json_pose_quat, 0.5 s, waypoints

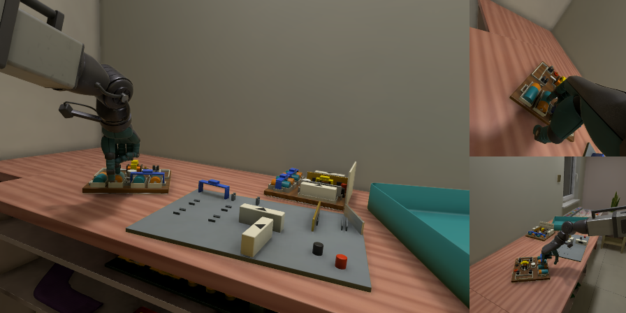R 674 -132 57, 0 0 -100, 97 25 0, 33, tips 15 12 122, 15 83 123, 6 36 86, -9 32 78, -18 32 70. Base. Camera -6 -466 244, 98 7 -18, 8 -99 6
{"arm": {"position": [0.674, -0.132, 0.057], "rotation": [0.001, 0.611, 0.792, 0.000], "gripper": 0.033, "thumb": [0.015, 0.012, 0.122], "index": [0.015, 0.083, 0.123], "middle": [0.006, 0.036, 0.086], "ring": [-0.009, 0.032, 0.078], "little": [-0.018, 0.032, 0.070]}, "base": [0.000, 0.000, 0.000]}

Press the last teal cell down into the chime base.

{"arm": {"position": [0.674, -0.131, 0.040], "rotation": [0.000, 0.611, 0.792, -0.001], "middle": [0.006, 0.037, 0.087], "little": [-0.018, 0.033, 0.071]}}
